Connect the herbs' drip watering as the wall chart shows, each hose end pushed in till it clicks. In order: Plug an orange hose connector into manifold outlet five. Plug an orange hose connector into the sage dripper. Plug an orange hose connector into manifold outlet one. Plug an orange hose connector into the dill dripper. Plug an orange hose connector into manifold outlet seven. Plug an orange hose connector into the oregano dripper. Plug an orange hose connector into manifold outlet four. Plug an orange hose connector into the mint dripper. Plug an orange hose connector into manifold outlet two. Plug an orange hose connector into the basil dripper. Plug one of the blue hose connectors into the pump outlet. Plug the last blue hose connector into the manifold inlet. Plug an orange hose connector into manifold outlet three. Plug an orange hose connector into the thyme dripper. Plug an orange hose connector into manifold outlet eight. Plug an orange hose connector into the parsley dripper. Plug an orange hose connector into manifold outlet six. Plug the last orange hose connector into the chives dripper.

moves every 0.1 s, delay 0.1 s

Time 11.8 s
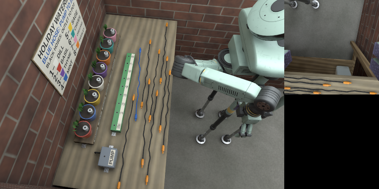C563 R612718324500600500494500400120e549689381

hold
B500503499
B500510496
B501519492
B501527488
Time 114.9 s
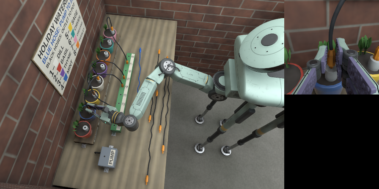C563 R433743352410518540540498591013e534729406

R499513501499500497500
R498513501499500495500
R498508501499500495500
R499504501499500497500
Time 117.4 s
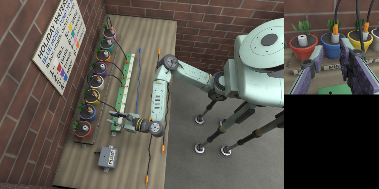C563 R469741336408526530530498595028e538721408

R539495482497487488500
R530495487497485487500
R523496492498485487518
R518498498499485487500
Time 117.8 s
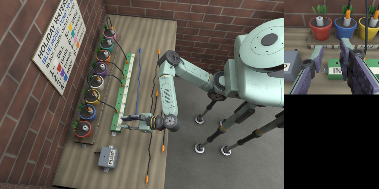C563 R482739331410543510510498599028e540721415

R517500503499485487500
R517502509500485487500
R517504514501485487500
R517506518502485487500
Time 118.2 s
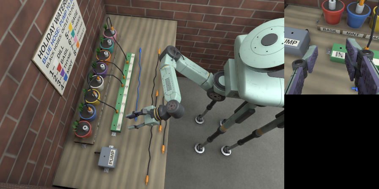C563 R489739333418557493491499600046e541724423

R516507521502485487500
R516509524503485487500
R516510527504485487500
R516510528504485487500
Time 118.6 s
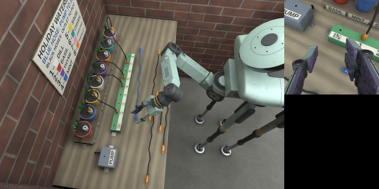C563 R496742342433572479469499595046e545732437

R516509528505485487500e508522521
R516510529506485488500
R516510530507485488500
R516510529507485488500e511508516
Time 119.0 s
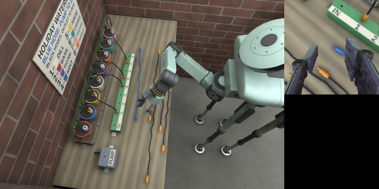C563 R504747356455585472446499584046e550742448

R516510529508486489500e517497518
R516510530509486490500e523486519
R517509530509485490500e522485516
R516509530509485490500e521484513
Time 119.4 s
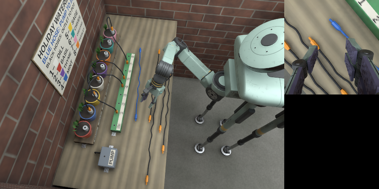C563 R511751367472592474431499572046e556740454

R516510529510485491500e523480511
R516509529511485492500e521481509
R516509530511485492500e515488506
R515509529511486493500e515487505
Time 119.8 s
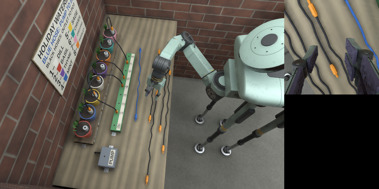C563 R518755381491598485415500553046e567732460

R515510527512486494500e514487504
R513510524512486494500e508491502
R511512522512485495500e508490500
R509513518512485496500e509485498
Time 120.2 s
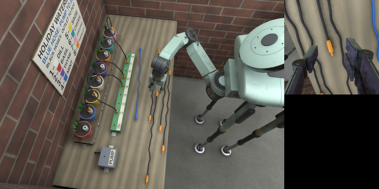C563 R524760392500600501406500533046e572728462

R507512513512487497500e504487496
R504511507509490497500e498493495
R501508502506494498500e495498496
R500504500503497500500
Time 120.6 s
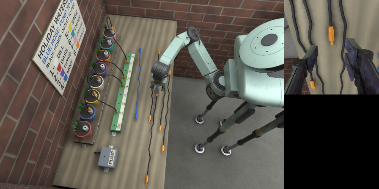C563 R526764395503599515402500518046e572725460

hold
hold
hold
R499506497500500500482
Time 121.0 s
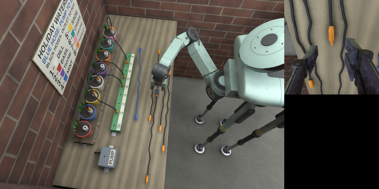C563 R526765395502599516401500517046e572725460

R499512493500499500500
R498520490500498500500
R498524489500498500500
R499523492
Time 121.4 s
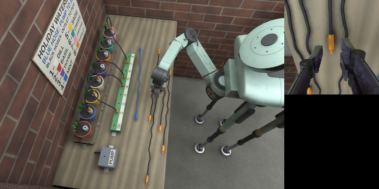C563 R525772392502599516401500515028e569727459

R500517496
R500511499499499500500
R500508499
R500504500
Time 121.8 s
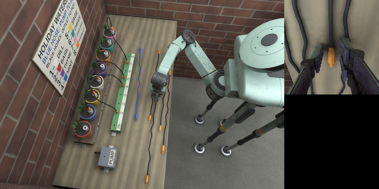C563 R525777391502599515401500514028e568729459

R500504500500500500472
hold
hold
hold
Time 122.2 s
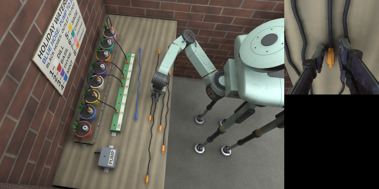C563 R525778391501599515401499514016e568730460

hold
hold
hold
hold
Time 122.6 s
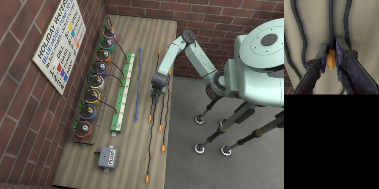C563 R525778390502599515401500514014e568730459

hold
hold
R500496500498503500500
R500492500495506500500
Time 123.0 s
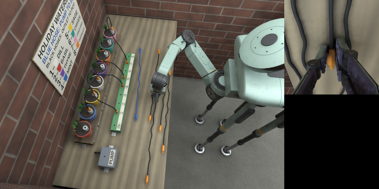C563 R525778390502599515401500515014e568730459

R500487499492509501500
R499484499489512503500
R498483498488513504500
R497483498488513504500
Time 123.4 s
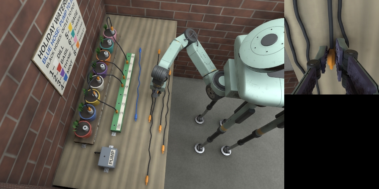C563 R525771390499600500405500531014e573731464

R495485496488513504500
R494486495488514505500
R492488494488514506500
R491489493489514507500
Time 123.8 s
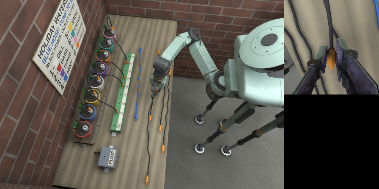C563 R523766388492599486412500548014e577733467

R488491493489514507500
R487492492490514507500
R485494491490514508500
R485495490490513509500
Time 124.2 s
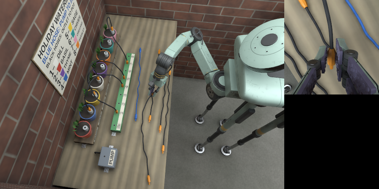C563 R518762385478594474424500565014e582735469

R483495490490514510500
R483496490491514510500
R482496489492514510500
R483497489493513511500
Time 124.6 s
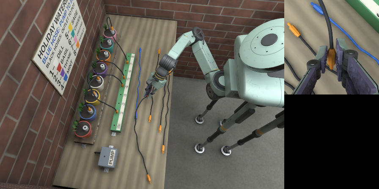C563 R510760381459586468439500579014e584736471

R483497489493513511500
R483496490493514512500
R483496490494514512500
R483496490495514512500
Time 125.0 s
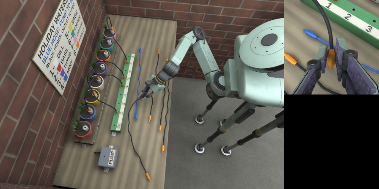C563 R502758375437573471458500591014e585732470

R482497490495514512500
R482497491496514513500e481499491
R482497492497514513500e473508491
R481498493497514513500e472503486
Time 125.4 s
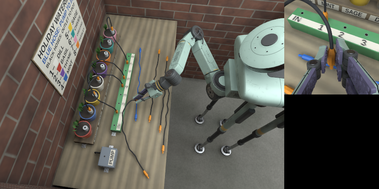C563 R495757372423560480475500597014e581729467

R481499494498514513500e474495483
R480499496499514513500e469503481
R478501498500514513500e465512481
R478503500500514513500e467509478
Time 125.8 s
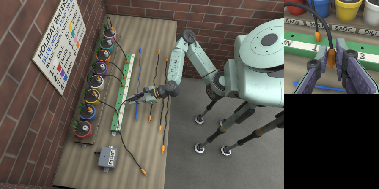C563 R486757370409542498497500600014e565732459

R477503502500515514500
R477504504501514513500
R477506506502514512500
R478506506503513511500
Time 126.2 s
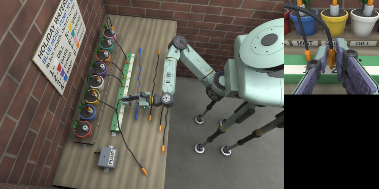C563 R477758371405526515515500599014e556733451

R483505505502509508500e485497480
R489503504502506505500e492493486
R495501503501503503500e497494492
hold
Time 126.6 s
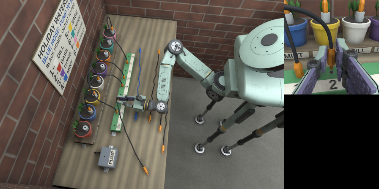C563 R470760373405515527527500596014e549732443

hold
hold
hold
hold
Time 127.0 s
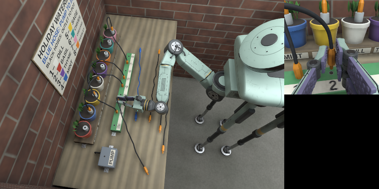C563 R470760373405515527528500596014e549731442

hold
hold
hold
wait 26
R501503499500500501500
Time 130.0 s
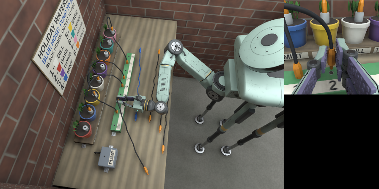C563 R470760373405515527528500596014e549731442

R501505499501500501500
R501506499
R500507500
R500508500
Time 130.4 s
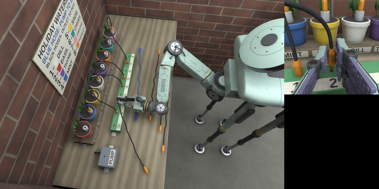C563 R471762373405514527528499596014e548733442

R500509500
R500510500
R500512500
R500511500
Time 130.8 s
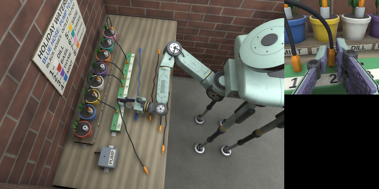C563 R471765373405513527528500596014e547734441

R499512500499500497500
R499511500499500495500
R499507500499500495500
R500503500499500498500
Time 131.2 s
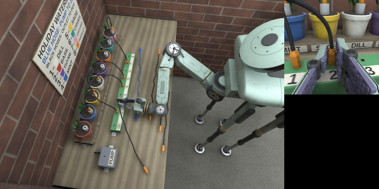C563 R470767373405513528528500596014e547735441

R501499500500500500500
R501498500500500501500
hold
hold
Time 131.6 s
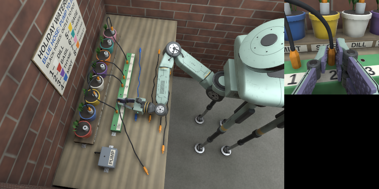C563 R470767373405514528528500596014e547735441

R501498500500500500514
hold
hold
hold
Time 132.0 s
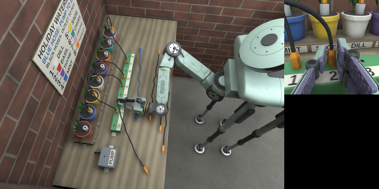C563 R471766373405514528528500596020e547735441

R501500499
R509497497500501498500
R518494495499502496500e500492496
R527491493497504491500
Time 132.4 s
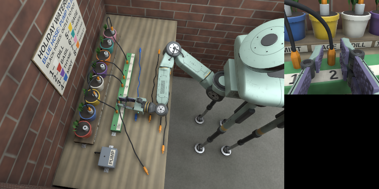C563 R472766372405515528528499596028e547734441

R531490491496507487500
R529491491495508485500
R525493489494509484518e492493483
R521495484493509483500e491487476
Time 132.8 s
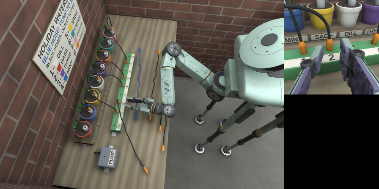C563 R484762369411532534536499593028e545732437

R518496477493509484500e491482470
R515497471492509484500e488487465
R512498466491509485500e488490463
R510499462491508485500e490489461
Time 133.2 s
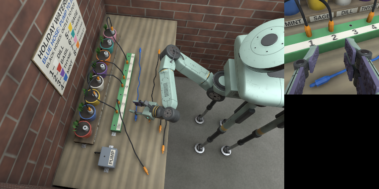C563 R493760358429558540549500587046e540725422

R510499458491508486500e492489459
R509500456490508486500e492493458
R507500455490508486500e493497458
R507500453489508486500e494500458
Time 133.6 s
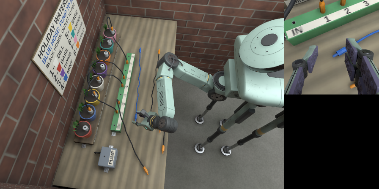C563 R496760342446575539558500581046e537722408

R507501453489508487500e495504460
R507500453488508488500e495506461
R506500453488508488500
R506500453488507489500
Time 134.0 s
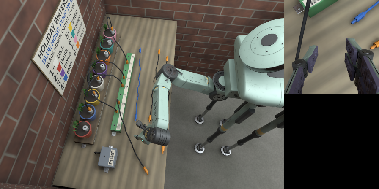C563 R499760322467589531568499573046e535723390

R506501452487508489500
R506501454487508489500
R506501455486508489500
R506503458486508490500
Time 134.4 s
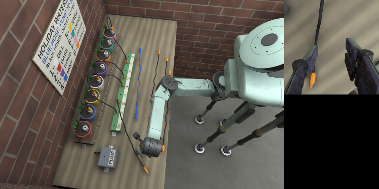C563 R502759301487598517577499564046e535727373

R505504461486508491500
R504507468486508492500
R503509476487507493500
R501510486489505494500
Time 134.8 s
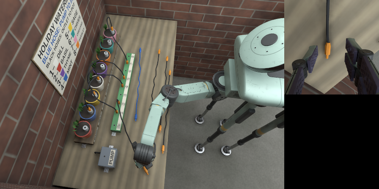C563 R505761285502600498584499555046e535732364

R500508495493503496500
R500505499496502498500
R500501500
hold
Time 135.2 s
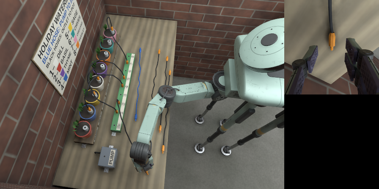C563 R505765281508599487587500550046e533736367

hold
R500506501501500501482
R499514502
R499521503501501501500
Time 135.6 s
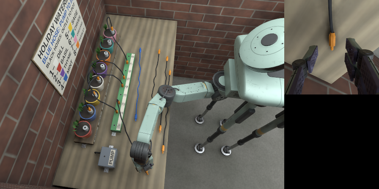C563 R505765281508599487587500550046e533737367

R499525504502501501500
R499522503
R499516501
R500511500
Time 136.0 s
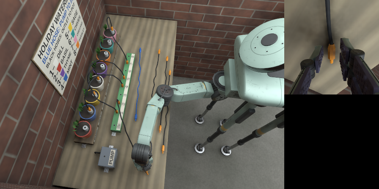C563 R505776283506599489587500549028e531742370

R500507500
hold
R500501501
R500500501500500500472e499505499
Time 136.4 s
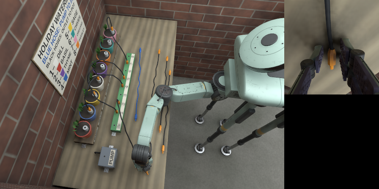C563 R505778283506599489587500549028e530742371

R500500500e500503500
Re500501499
hold
hold
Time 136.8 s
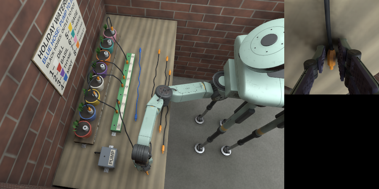C563 R505778283506599489587500549017e530743371

hold
hold
hold
hold
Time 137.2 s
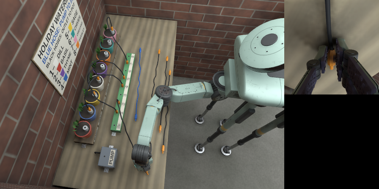C563 R505778283506599489587500549014e530744371

hold
R500491500501497501500
R500480500503493502500
R499467502505489503500
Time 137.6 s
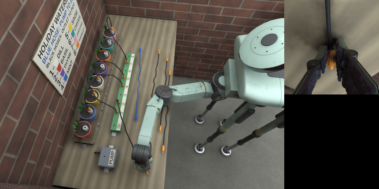C563 R504777283506599490586500550014e531743370

R496458504506486505500
R492457508507485506500
R488459512509484508500
R484464517510485510500
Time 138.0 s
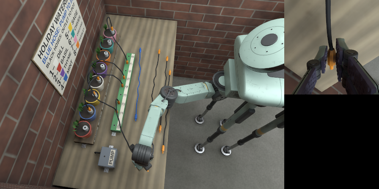C563 R503761285501600498575500566014e536732363

R481468520510487511500
R478473523509488512500
R475476525509489513500
R473480528509490514500
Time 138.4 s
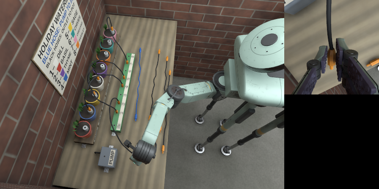C563 R495747293485598511560500580014e541722361

R471483528509491514500
R470486528509491515500
R470486526509492516500
R471488524508493516500
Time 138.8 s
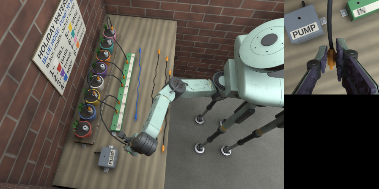C563 R481739306460589521547500589014e541716371

R471490522508494516500
R469492521508494517500e496500523
R468493518507494517500e492508521
R468495516506495517500e489515519
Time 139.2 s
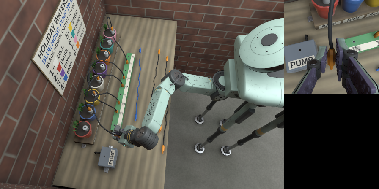C563 R470735315440576526539499592014e540715378

R466497515507496519500e489516518
R466500512506496519500e489517516
R466501510506496518500e491516514
R464503510506497518500
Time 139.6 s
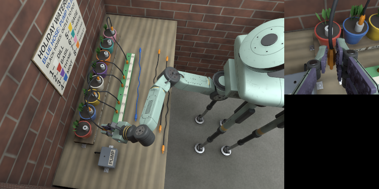C563 R456733321421555528533500594014e536721386

R463504510506497519500
R461507511505497518500
R462509511504498516500
R468510510503499512500
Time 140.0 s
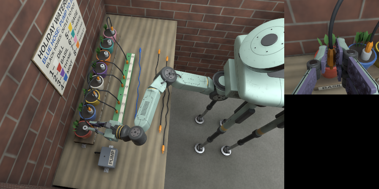C563 R440735325409530528529500596014e533726390

R479508506502499507500
R490504503501499503500
hold
hold
